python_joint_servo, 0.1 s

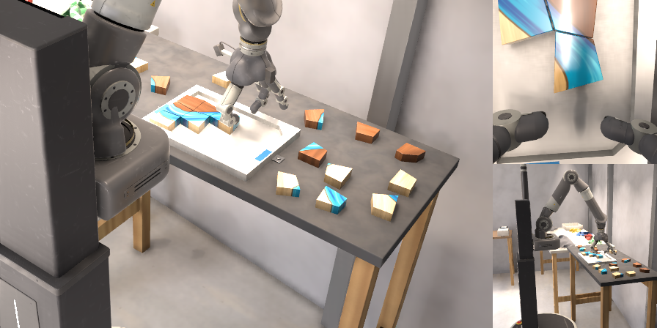R joints 12 26 7 123 -12 35 -4, 500 -33 60, 1 3 -100, 99 -14 1, 48, tips 0 -37 159, 30 110 168, 0 34 160, -30 110 168. Torso joints 771. Base. Camera -679 -729 926, 70 40 -59, 55 -83 9
arm.servo_j([0.207, 0.449, 0.128, 2.153, -0.213, 0.619, -0.064])
arm.gripper.move(0.048)
arm.move_thumb(0.000, -0.037, 0.159)
arm.move_index(0.030, 0.110, 0.168)
arm.move_middle(0.000, 0.034, 0.160)
arm.move_ring(-0.030, 0.110, 0.168)
torso.move(0.771)
base.move(0.000, 0.000, 0.000)

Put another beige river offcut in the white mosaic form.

arm.servo_j([0.293, 0.451, 0.070, 2.136, -0.183, 0.646, -0.062])
arm.move_thumb(0.000, -0.037, 0.158)
arm.move_index(0.030, 0.123, 0.159)
arm.move_ring(-0.030, 0.122, 0.159)
